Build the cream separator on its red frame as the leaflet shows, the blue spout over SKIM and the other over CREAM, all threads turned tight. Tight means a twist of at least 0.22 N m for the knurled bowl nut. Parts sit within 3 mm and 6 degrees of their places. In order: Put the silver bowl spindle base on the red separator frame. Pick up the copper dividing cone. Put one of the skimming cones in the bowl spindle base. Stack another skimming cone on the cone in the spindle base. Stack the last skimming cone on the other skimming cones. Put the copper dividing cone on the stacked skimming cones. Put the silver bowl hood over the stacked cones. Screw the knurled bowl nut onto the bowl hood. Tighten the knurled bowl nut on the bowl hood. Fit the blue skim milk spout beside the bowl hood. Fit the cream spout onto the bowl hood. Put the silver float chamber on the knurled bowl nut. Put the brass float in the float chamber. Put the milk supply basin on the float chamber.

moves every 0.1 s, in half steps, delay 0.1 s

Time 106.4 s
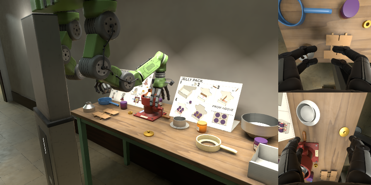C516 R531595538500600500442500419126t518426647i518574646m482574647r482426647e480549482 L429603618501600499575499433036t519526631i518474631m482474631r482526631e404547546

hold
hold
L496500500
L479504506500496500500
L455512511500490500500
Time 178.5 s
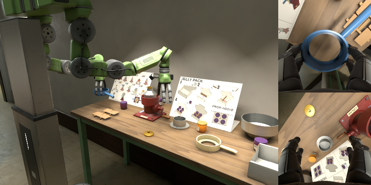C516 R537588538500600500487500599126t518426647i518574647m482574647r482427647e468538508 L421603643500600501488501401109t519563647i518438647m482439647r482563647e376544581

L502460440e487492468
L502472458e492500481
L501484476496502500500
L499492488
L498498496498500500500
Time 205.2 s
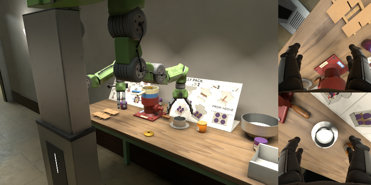C516 R562614542500600500600500490126t518426646i518574646m482574647r482426647e516540480 L469607573500600500492500600126t518574647i518426647m482426647r482574647e420556514

R498546498t500510500i500488500m500490500r500511500
R500548500t500507500i500488500m500490500r500511500
R498542498t500505500i500495500m500490500r500510500
R498530498t500505500i500495500m500492500r500504500
R498518498t500506500i500496500m500497500r500504500
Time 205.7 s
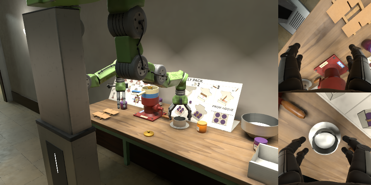C516 R562624542499600499600500490097t518442647i518556647m482556647r482445647e518542482 L469607573500600500492500600126t518574647i518426647m482426647r482574647e419555514

R498510498t500498500i500497500
Rt500502501i500489501m500490500r500512500
Rt500502500i500499500m500499500r500501500
Rt500506500i500494500m500496500r500505500
Rt500502499i500504499m500503499r500495499
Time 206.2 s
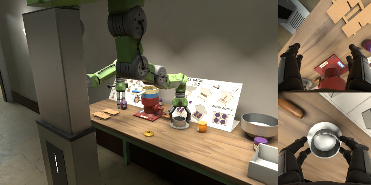C516 R562627541500600499600500490085t518447647i518548647m482548647r482453647e518543482 L469607573500600500492500600126t518574647i518426647m482426647r482574647e419555514

hold
R498500498i500504500r500496500
hold
Rm500501500
Rt500505500i500497500m500497500r500503500
Rt500507500i500495500m500494500r500505500
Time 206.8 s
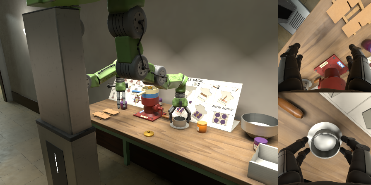C516 R562627541500600500600500490087t518449646i518552647m482551646r482449647e518543482 L469607573500600500492500600126t518574647i518426647m482426647r482574647e419555514

Rt500505500
Ri500495500m500495500r500505500
Ri500495500m500495500r500505500
Rt500501500i500495500m500495500r500505500
Rt500502500i500495500m500495500r500505500
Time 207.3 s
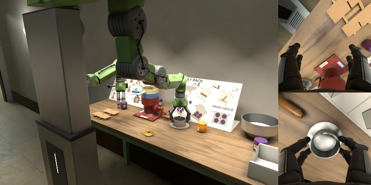C516 R562627541500600500600500490073t518455646i518544647m482544646r482456647e518543482 L469607573500600500492500600126t518574647i518426647m482426647r482574647e419555514

Rt500505500i500495500m500501500r500505500
Rt500505500i500495500m500501500r500500499
Rt500501500i500498500m500498500r500502500
Rt500505500i500490499m500489499r500510499
Rt500511499i500481497m500481498r500519498
R500496500t500515498i500477496m500478497r500523497
R498482500
R498462500
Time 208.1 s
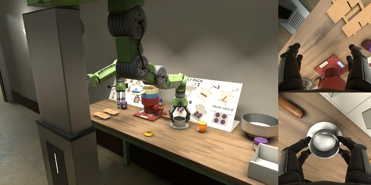C516 R562627541500600499600500490066t519458647i518540646m482540646r482459646e518543482 L469607573500600500492500600126t518574647i518426647m482426647r482574647e419555514

R493436507500496500500
R486418515500490500500
R481404524500482500500
R475402532500476500500
R472400539500470500500
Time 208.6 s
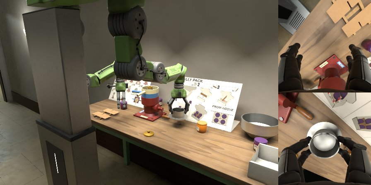C516 R560613544500600500600500495065t519459646i518540646m482540646r482459647e516538481 L469607573500600500492500600126t518574647i518426647m482426647r482574647e419555514

R470402541500468500500
R468404541500464502500
R467406543498462502500e500458536
R467410543498462500500
R465412547500464500500
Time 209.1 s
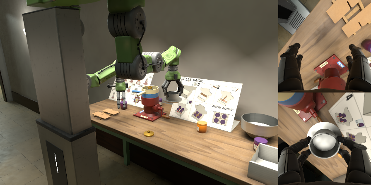C516 R552586555500600500596500527065t519459646i518540646m482540646r482459647e514528488 L469607573500600500492500600126t518574647i518426647m482426647r482574647e419556514

R458418552500464502500
R452428559500466502500
R443456564500470500500
R439482568500476500500
R448500557500486500500
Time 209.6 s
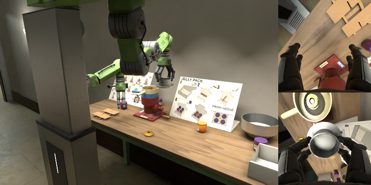C516 R540568570500600499583500556065t519459646i518540646m482540646r482459647e512516499 L469607573500600500492500600126t518574647i518426647m482426647r482574647e419556514

R461506542
R475506524
R487502511
hold
hold
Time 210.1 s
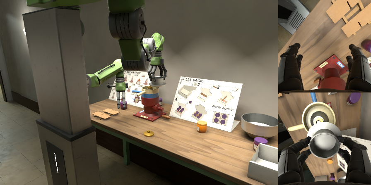C516 R531569581500600499579501561065t519459646i518540646m482540646r482459647e509513507 L469607573500600500492500600126t518574647i518426647m482426647r482574647e419556514

hold
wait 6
R500498496
hold
hold
hold
